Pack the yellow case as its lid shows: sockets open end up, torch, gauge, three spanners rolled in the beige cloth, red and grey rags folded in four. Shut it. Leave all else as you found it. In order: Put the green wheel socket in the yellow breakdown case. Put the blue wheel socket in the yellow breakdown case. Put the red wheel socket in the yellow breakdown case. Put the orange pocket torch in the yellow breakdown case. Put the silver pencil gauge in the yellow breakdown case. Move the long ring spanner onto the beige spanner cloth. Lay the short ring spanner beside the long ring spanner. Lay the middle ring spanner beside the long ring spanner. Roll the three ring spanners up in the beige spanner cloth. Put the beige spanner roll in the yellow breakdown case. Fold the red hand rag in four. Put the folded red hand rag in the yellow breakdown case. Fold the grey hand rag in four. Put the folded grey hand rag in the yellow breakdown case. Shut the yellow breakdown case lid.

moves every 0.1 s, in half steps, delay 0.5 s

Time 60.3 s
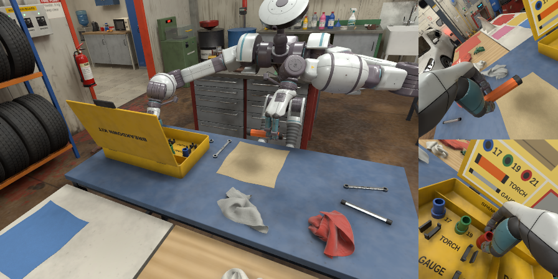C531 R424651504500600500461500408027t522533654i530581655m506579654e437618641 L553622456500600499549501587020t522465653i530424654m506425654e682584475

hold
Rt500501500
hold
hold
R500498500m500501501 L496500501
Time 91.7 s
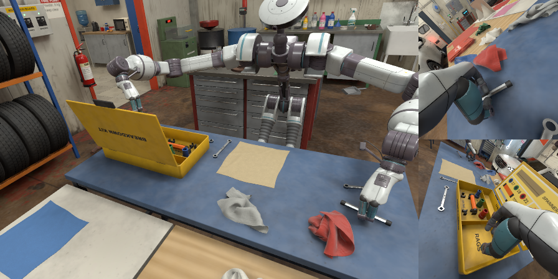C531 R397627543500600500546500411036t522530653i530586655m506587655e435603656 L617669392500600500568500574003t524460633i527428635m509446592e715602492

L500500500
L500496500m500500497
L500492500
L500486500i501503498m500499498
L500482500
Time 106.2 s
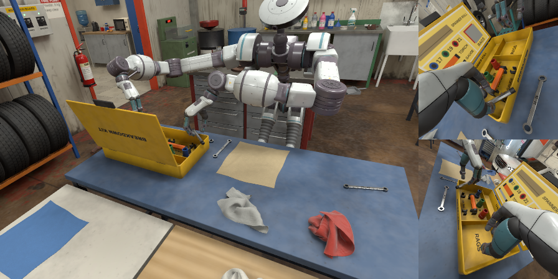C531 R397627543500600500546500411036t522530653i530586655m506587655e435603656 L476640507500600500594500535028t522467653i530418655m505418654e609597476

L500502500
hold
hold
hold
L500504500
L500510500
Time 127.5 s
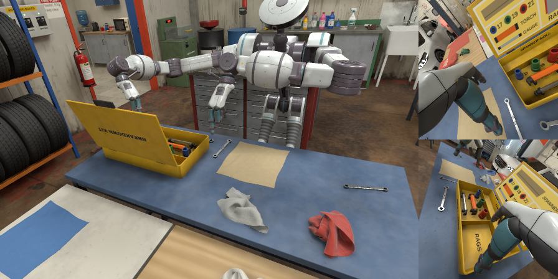C531 R397627543500600500546500411085t521486652i521629653m509554593e435603656 L502625492503600506542493591085t522514652i522373654m508445593e621577472

R558504504500524500500t500511500i500489495 L579506456500496500500t500491500i500505499e586498496
R557506503499524498500t500511500i501489489 L579506456498496501500t501492497i500507499
R558508501499524498500t500510498i502490484 L581508455497496500500t501491491i500509496
R558506501499524498500t501510492i503491486 L579508456499494498500t502490485i501510491
R560504503497522500500t502511484i502491491 L579506456500494500500t502491483i502510486e583504508
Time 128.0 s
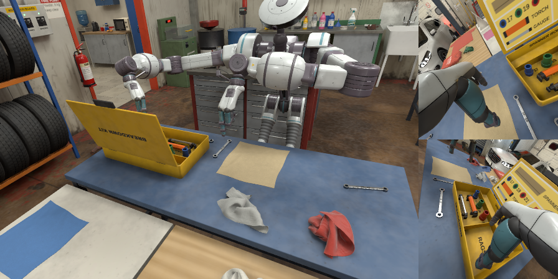C531 R405628543500600501534501406066t522497653i522612655m509554593e436599665 L514626485502600505540494592062t521497654i521386656m508445593e634578470

R560506503500522500500t502510482i502491496 L581508458500496500500t502493488i503509484e588500512
R560506503500524500500t501509487i501494499 L581508458500496500500t500493494i502509489
R558506501500524500500t500508494i500495500 L579506456499496498500t500491498i502509495
R556506501500524500500t500509499i500496501 L579508456497496500500t500490499i501510499
R556506501500524500500t500508500i500496500 L579506456498496501500t500494500i500505500e588504524
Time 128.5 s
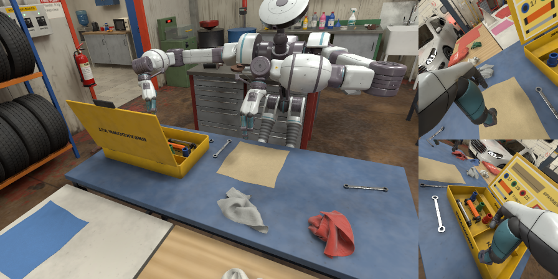C531 R422630544500600500511501401037t522516649i524592637m509554593e440587679 L536628473502600504535495593037t523480642i522401648m508445593e661580470

R557504503499524498500t500503500 L579508456498494501500t500497500i500505500e585504527
R560504503499524498500t500502500i500499500 L581506458t500501500i500504500e577500530
R558504501500524500500t500502500 L581506458499496498500t500501500
R558508501503524500500t500503500 L579506456499496498500t500498500i500502500
R558510501502522499500t500501499i500497499m500500499 L579510456498494501500t501500500
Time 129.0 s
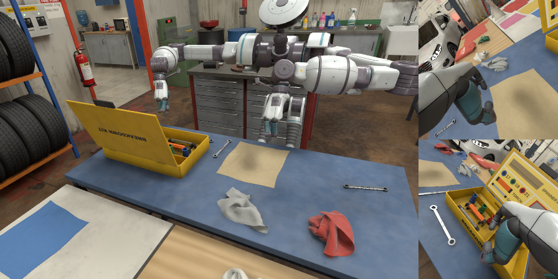C531 R437632544499600500490500401018t524530633i526582635m509554593e442582684 L557630462501600503532497595017t524468633i525416635m508445593e683582475

R557506500500522500500t500501500i500499500m500501500 L579508456498494501500t500498499i500503499m500500499e567504537
R557506503500524500500t500501500i500501500 L582508456t500499500i500501500m500501500e570500540
R557506503501524502500i500501500m500500501 L579506456497496500500t500499500e561500539
R553508501501522502500i500501500 L579506456497496500500t500498500i500499500m500500501e560504540
R546512498500518500500 L579508456498496501500i500499500e555506541
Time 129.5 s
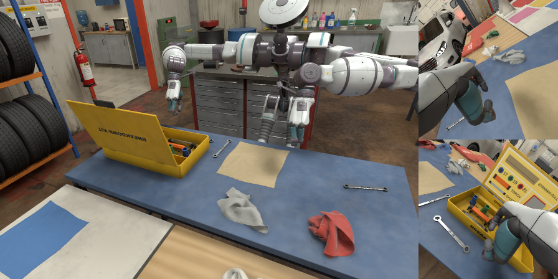C531 R450633545500600500471500404013t524534633i526581635m509554593e442582683 L575631452501600503529497596013t524466633i526420635m508445593e699583481

R534520499502512499500 L581508458500496500500e553504541
R523524498503506500500 L579508459498494501500e547502540
R516530495 L571512462e543502538
R511534494 L563520468
R508536494500500500500 L554530475499498498500
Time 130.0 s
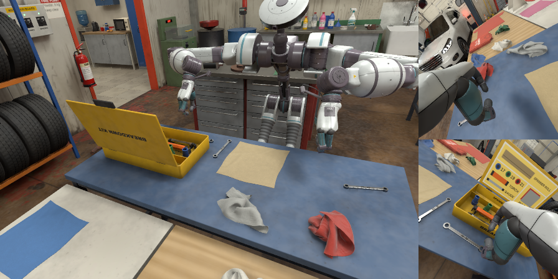C531 R466635545500600499450499413012t524536633i526581635m509554593e439592676 L598633439501600501525499597010t524464633i526421635m508446593e719584494

R508534494 L543536481
R508534494 L536542485
R508534494 L535544487
R508534494 L533544488
R508532494 L533544488
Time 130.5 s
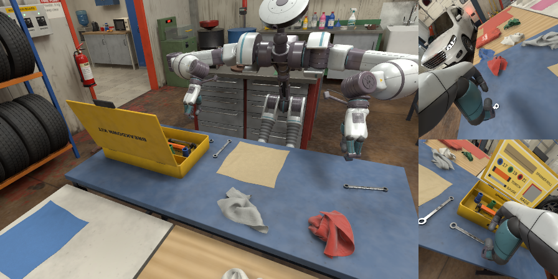C531 R471641544500600500447500415012t524536633i526581635m509554593e438597672 L615636430500600501522500597010t524463633i526421635m508446593e728585501

R506534495 L533544488
R509532496 L533544488
R508532494 L533542488
R506530495 L532538489
R505522496 L523528491
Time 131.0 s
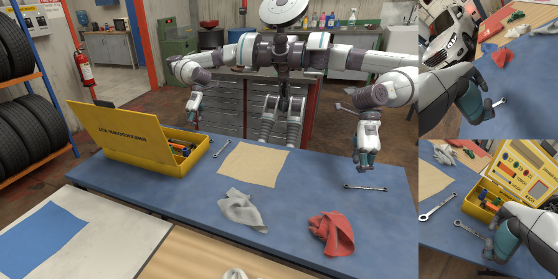C531 R473650542500600500447500415012t524536633i526581635m509554593e438602670 L625647426500600500521500598010t524463633i526421635m508446593e733587506

R504514499 L514518495
L506508498
R500502500
hold
hold
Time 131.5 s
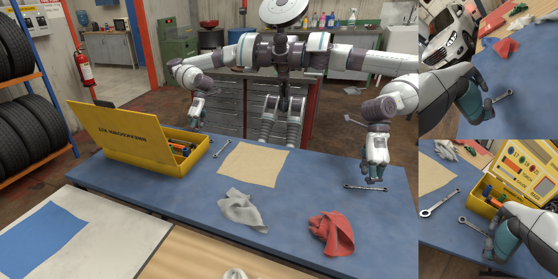C531 R475658541500600500447500415012t524536633i526581635m509554593e439607668 L633657423500600500521500598010t524463633i526421635m508446593e737589510

R499504498 L499502498
R499510498498500501500 L499506498
R498516497497500502500 L499510498
R495520496494500502500 L502514499
R495522496 L502516499
R495520496497500502500 L500518500
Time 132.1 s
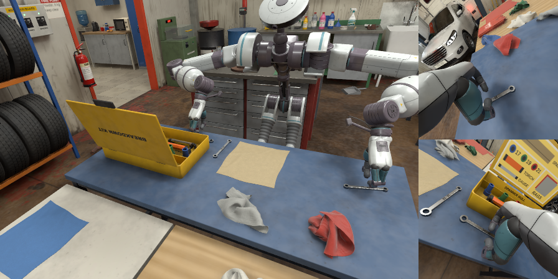C531 R475660541500600500447500415012t524536633i526581635m509554593e439608668 L635660422500600500521500598010t524463633i526421635m508446593e737589511

R496518498497500502500e498496501 L499518498
R497516500 L499518498e496498495
R500512500 L499516498
R501512502 L499510498
R502514506 L500512500
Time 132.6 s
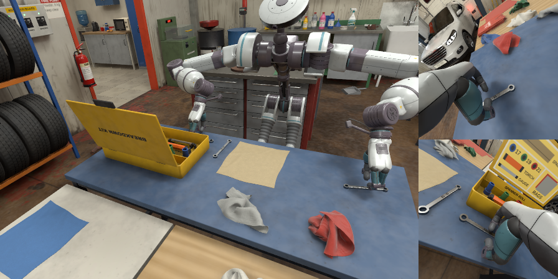C531 R474664540499600497447497416012t524536633i526581635m509554593e439609669 L635663422500600500521500598010t524463633i526421635m508446593e737590511

R504512509i499501503 L500510500
R507512512i499501503 L500508500
R506512515i499501504 L498508501
R506512515 L498506501
R505514514 L500506500
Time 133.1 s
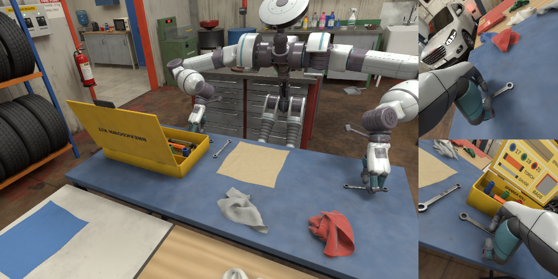C531 R473666539497600495447494416011t524536633i526580633m509554593e439608669 L635667421500600500521500598010t524463633i526421635m508446593e736590510

R506514511 L499504498
R504514509i499501503 L499504498
hold
hold
hold
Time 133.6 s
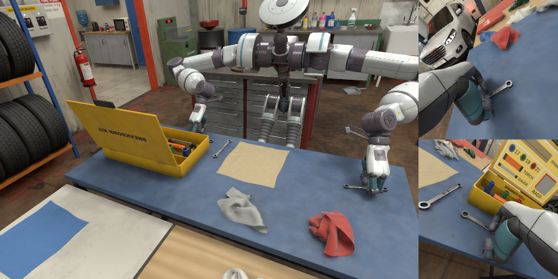C531 R475666542497600495447494416011t524536633i526581634m509554593e439606672 L635669421500600500521500598010t524463633i526421635m508446593e736591510

hold
R498506501503500500500 Li500501501
R497496500 Lt500496500i501504500
R496494495501500502500i500500502
R494494489497500502500 Lt500496500i500505500
R495498486495500504500i500499499 Lt500497500i500504500
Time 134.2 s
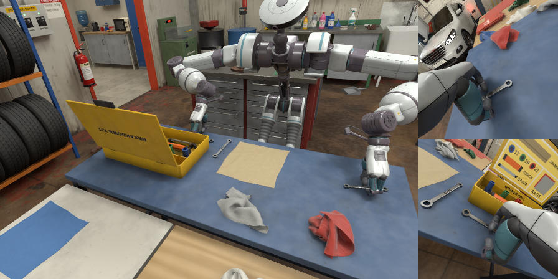C531 R475666543497600494447493416012t524536633i526581635m509554593e439605672 L635669421500600500521500598010t524463633i526421635m508446593e736591510

R495500486495500504500i500499498 Li500504501
R495502486495500504500 Lt500497500i501504500
R494502485492500503500 Lt500501500i500499500
R494504489 Lt500499499i500501499m500500498
R496504495497500502500 Lt500498499i500502499m500501496
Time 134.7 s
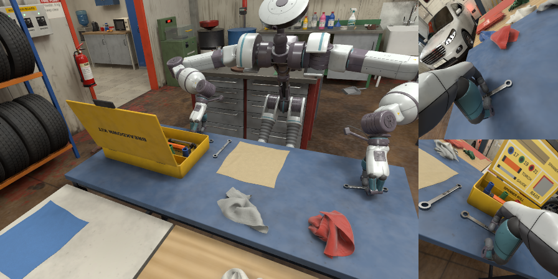C531 R474665541495600493447491416012t524536633i526581637m509554593e439606672 L635669421500600500521500598003t524459633i527426635m508446593e736591510

R499506498
R500508500 Lt500497499i500503499m500500496
R500508500 Lm500500496
R500508500 Lm500500496
Ri500501500 Lm500500496
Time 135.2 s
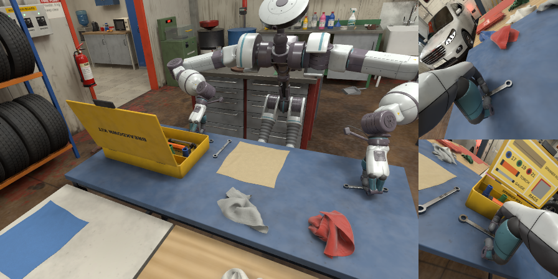C531 R473666538493599489447487416011t524536633i526580636m509554593e439608671 L635669421500600500521500598001t524458633i527428635m508446591e736591510

Lm500500496
Ri500501501
Lt501497499m500499497
hold
R501506502503500498500i499501502 L500498500
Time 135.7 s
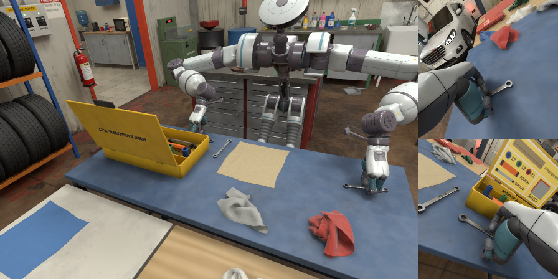C531 R473666538492599488447486416011t524536633i526580634m509554593e439608671 L635669421500600500521500598000t524458633i527429635m508446585e736591510

R502506503 L500496500
R504508505506500498500 L499490498
R503508508508500497500 L499486498
R504510509509500496500i500500502 L499484498
R504512509506500495500 L500486500t500497499i500503499
R504514509506500495500 L498486501
